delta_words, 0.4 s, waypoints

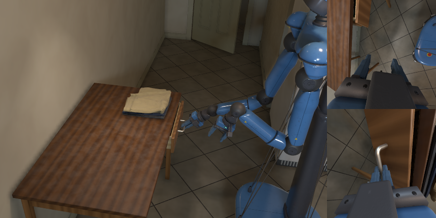R 171 1327 1877, -75 65 13, -64 -76 11, 11. L 309 1124 1505, -35 91 24, 91 39 -15, 60. Base. Camera 2041, 1 54 84, 100 -3 0

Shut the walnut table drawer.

R left 20 tipaway 0 close 3 L left 1 down 1 tipaway 0 B500500500
